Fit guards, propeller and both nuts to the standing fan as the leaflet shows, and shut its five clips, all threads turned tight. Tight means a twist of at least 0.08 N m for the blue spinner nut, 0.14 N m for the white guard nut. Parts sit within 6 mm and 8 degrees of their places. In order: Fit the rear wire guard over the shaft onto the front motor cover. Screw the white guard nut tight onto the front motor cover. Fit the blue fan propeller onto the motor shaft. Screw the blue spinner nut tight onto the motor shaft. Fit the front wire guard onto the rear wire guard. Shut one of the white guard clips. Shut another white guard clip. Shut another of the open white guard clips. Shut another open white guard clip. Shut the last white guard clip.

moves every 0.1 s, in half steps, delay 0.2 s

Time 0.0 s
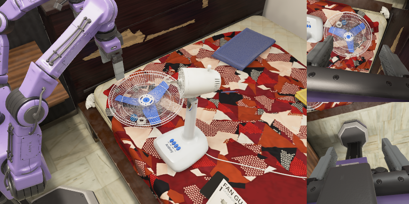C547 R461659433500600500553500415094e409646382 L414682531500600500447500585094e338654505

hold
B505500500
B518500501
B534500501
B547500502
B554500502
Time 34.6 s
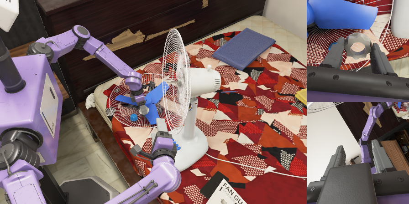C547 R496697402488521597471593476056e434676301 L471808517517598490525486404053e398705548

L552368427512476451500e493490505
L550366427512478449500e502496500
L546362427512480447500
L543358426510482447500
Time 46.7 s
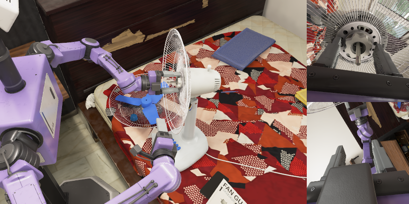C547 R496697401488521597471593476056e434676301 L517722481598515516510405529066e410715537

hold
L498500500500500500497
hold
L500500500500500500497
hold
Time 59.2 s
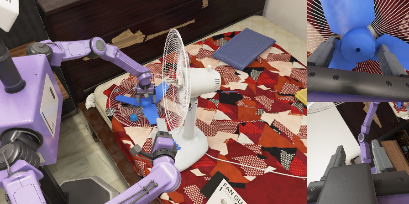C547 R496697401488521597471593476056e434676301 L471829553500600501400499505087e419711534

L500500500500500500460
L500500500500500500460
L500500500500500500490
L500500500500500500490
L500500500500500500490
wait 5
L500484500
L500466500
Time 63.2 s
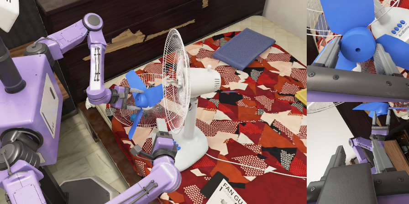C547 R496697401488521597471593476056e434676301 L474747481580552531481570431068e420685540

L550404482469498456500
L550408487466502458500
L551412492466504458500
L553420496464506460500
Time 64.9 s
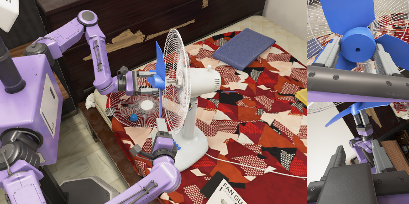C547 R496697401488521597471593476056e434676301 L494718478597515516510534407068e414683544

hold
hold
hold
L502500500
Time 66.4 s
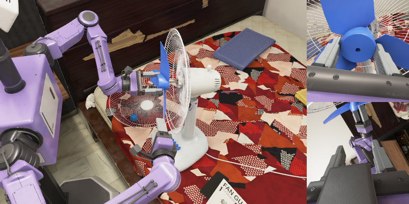C547 R496697401488521597471593476056e434676301 L497719478597516516510534407068e416683543

L504500500
L508500501
L508500501
hold
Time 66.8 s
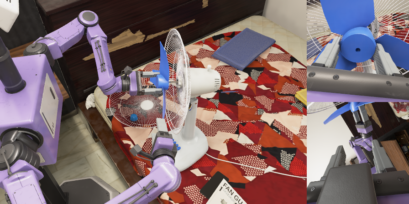C547 R496697401488521597471593476056e434676301 L497719478597516516510534407068e415683544

hold
hold
L498498498
L492496495
L494496495
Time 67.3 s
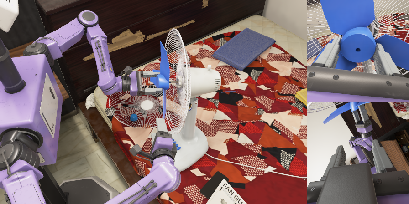C547 R496697401488521597471593476056e434676301 L498719478597515516510534407068e415683543

L500498498
L506500501
L508500501
L508500501
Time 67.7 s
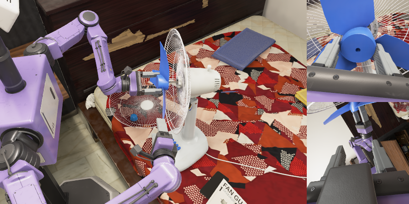C547 R496697401488521597471593476056e434676301 L497719478597516516510534407068e416683543

hold
hold
hold
hold
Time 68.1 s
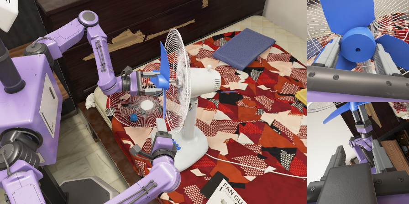C547 R496697401488521597471593476056e434676301 L498718478597516516510534407068e416683543

L498500498e496508504
L492500497
L494500497
L500500500
L506500501
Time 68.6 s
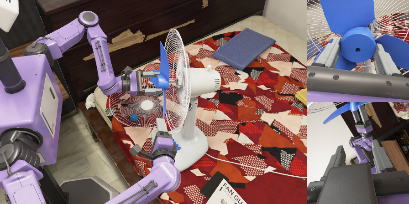C547 R496697401488521597471593476056e434676301 L497719478597516516510534407068e416684543

L510500503
hold
hold
hold
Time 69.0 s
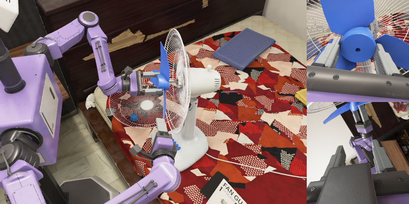C547 R496697401488521597471593476056e434676301 L498719478597516516510534407068e416684543

hold
hold
L498500498
L492500497
L496500498
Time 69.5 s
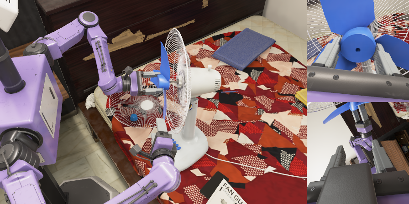C547 R496697401488521597471593476056e434676301 L498719478597515516510534407068e416684543

L502500500
L506500501
L510500503
hold
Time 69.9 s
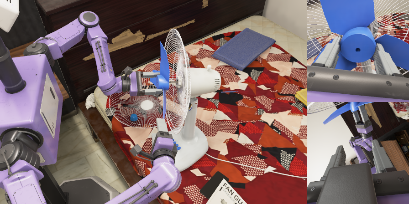C547 R496697401488521597471593476056e434676301 L498719478597516516510534407068e416684543

hold
hold
hold
hold
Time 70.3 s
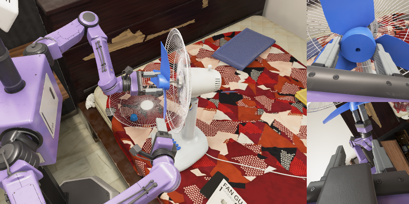C547 R496697401488521597471593476056e434676301 L498719478597515517510534407068e416684543

L498500500
L492500501
L494500501
L502500504
L508500503
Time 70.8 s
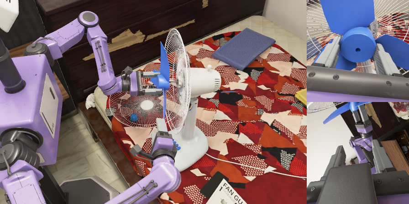C547 R496697401488521597471593476056e434676301 L497719478597516516510534407068e415684543

L510500503
hold
L510502501
hold
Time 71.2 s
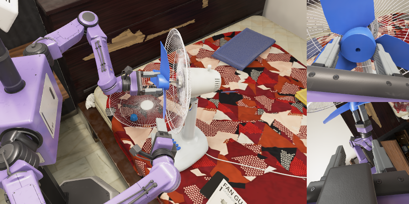C547 R496697401488521597471593476056e434676301 L498719478597516516510534407068e415684544

hold
L504502500
hold
L502500500
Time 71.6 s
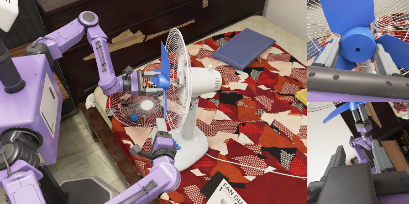C547 R496697401488521597471593476056e434676301 L498719478597515516510534407068e416684543

L498498500
L492496501
L496496502
L502498502500500498500
L508500503
L510500503
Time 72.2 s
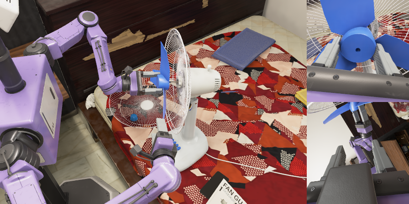C547 R496697401488521597471593476056e434676301 L498719478597516516510534407068e415684544

hold
L506498501
hold
hold
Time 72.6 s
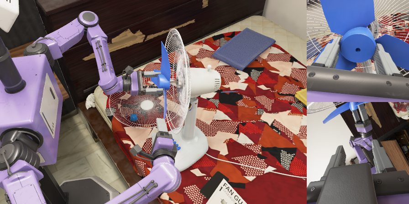C547 R496697401488521597471593476056e434676301 L499719478598515516510534407068e415684544

hold
L496498500
L492498499
L494498499
L500498502
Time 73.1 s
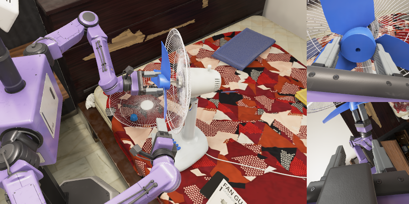C547 R496697401488521597471593476056e434676301 L498719478597515516510534407068e415684543

L504498502
L508498503
hold
hold
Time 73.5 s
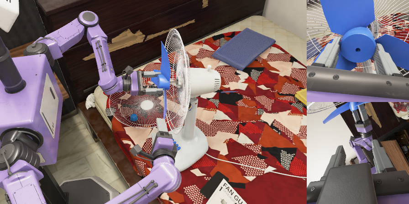C547 R496697401488521597471593476056e434676301 L498719478598515516510534406068e415684544

L506500501
hold
hold
L496500496
L492500495
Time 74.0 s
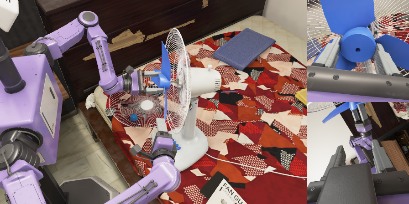C547 R496697401488521597471593476056e434676301 L499719479597515516510534407068e415684543

L495500493
L502500496
L506500499
L510500499
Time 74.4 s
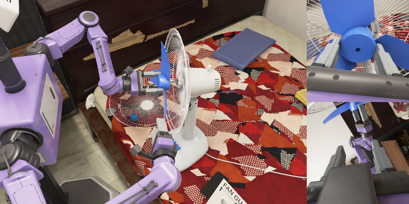C547 R496697402488521597471593476056e434676301 L498719478597515517511534407068e416684543

hold
L506500499
hold
hold
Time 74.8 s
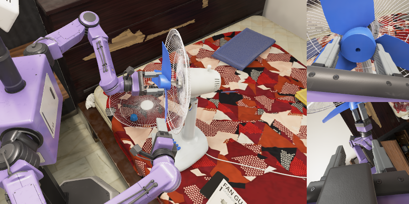C547 R496697402488521597471593476056e434676301 L500719478597515517511534407068e416684543

hold
L518502502
L536504504
L552506506
L558508506
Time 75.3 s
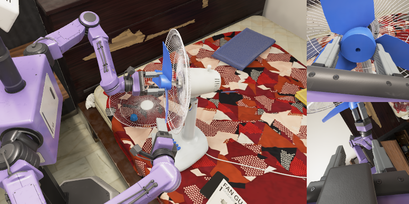C547 R496697402488521597471593476056e434676301 L501719478597515516511534407068e416684543

L550506506
L540504504
L528502503
L522502502
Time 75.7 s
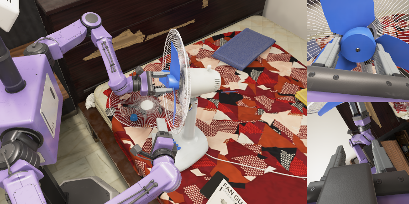C547 R496697402488521597471593476056e434676301 L509721480597515517511534407068e419684541

hold
hold
hold
hold
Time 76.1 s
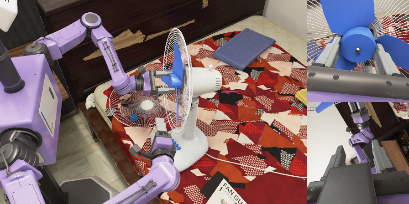C547 R495697402488521597471593476056e434676301 L511720480597515516511534407068e420684540

hold
L502504498
L496504498
L492502497492500499500
L494502497482500498500
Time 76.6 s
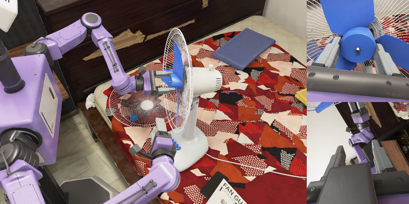C547 R496697402488521597471593476056e434676301 L511720480597515517511534407068e420684540

L496500498470496497500
L500500500460494494500
L502500500455494493500
L504500502451492490500
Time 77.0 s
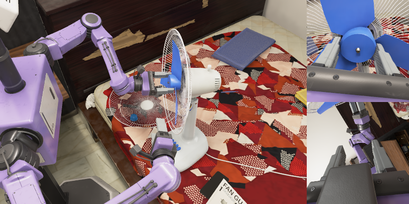C547 R496697401488521597471593476056e434676301 L510721479597515516512525404068e419685541

L504500502451492492500e492526503
L504500502451492492500
L504500502451492492500
L504500502449492492500
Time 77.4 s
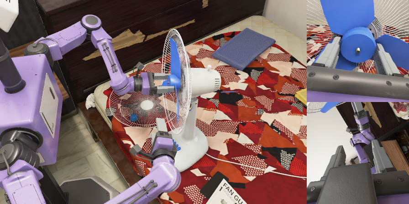C547 R496697401488521597471593476056e434676301 L510721479598515516516503401068e418688541

L504500502449492490500
L504500502449492490500
L504500502451492492500
L504500502451492492500
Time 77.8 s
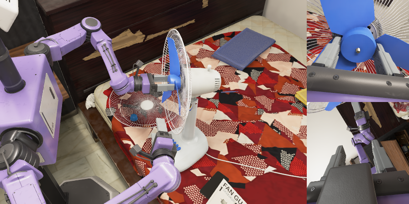C547 R496697401488521597471593476056e434676301 L510720479598515516519473406068e417691542

L502500502451492492500
L504500502453492493500
L508500503462494494500
L512502503474496495500
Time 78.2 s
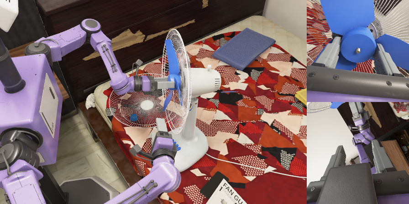C547 R496697401488521597471593476056e434676301 L510720479598515516521449417068e416693542

L516502504
L518504502
hold
hold
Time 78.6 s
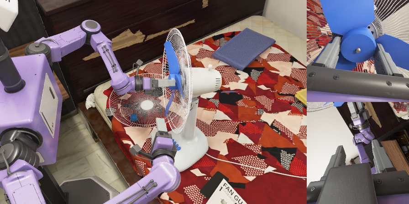C547 R496697402488521597471593476056e434676301 L511720480598515516522437425068e416694542

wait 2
L502504498
L494502497498502500500
L492502497492500499500
L492502497482500498500
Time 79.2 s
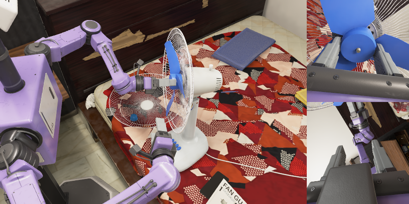C547 R496697402488521597471593476056e434676301 L512720480598515516522437426068e417695541

L496500500470496497500
L500500502460494494500
L504500502455492493500
L504500502453492491500
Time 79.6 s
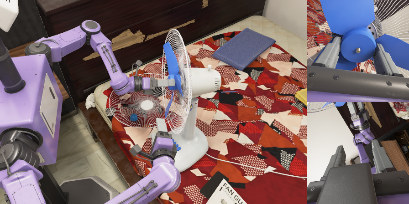C547 R496697401488521597471593476056e434676301 L510720479598515516522433429068e416695542

L502500502451492492500
L502500502449492492500
L502500502449492492500
L504500502449492492500
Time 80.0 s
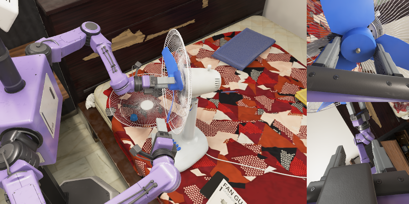C547 R496697401488521597471593476056e434676301 L510720479598515516521418447068e415697542

L504500502451492492500
L504500502451492492500
L504500502449492490500e490520503
L502500502449492490500
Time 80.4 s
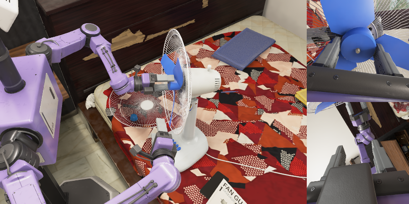C547 R496697401488521597471593476056e434676301 L510720479598515516519406472068e414699542

L502500502451492492500
L504500502453494493500
L508500505462494494500
L511502505474496495500
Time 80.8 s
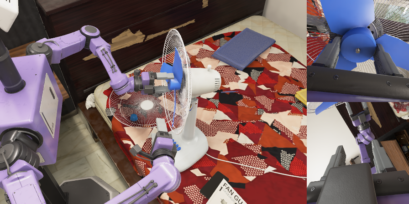C547 R496697401488521597471593476056e434676301 L510720479598515516515401499068e413702542

L516502504
L518504504
L516504502
hold
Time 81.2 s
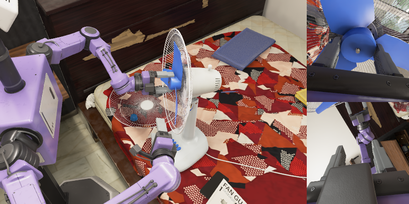C547 R496697401488521597471593476056e434676301 L511720480598515516512402518068e413703541

hold
hold
L500504498
L494504497
L490504497504504500500
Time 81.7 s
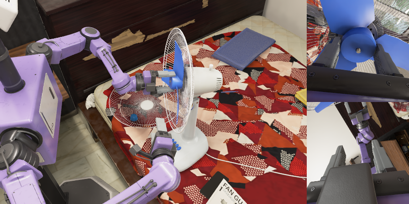C547 R496697402488521597471593476056e434676301 L512720480598515517511403519068e414703541

L492502497512504503500
L496502500524506505500
L500500500534506506500
L502500502538506504500
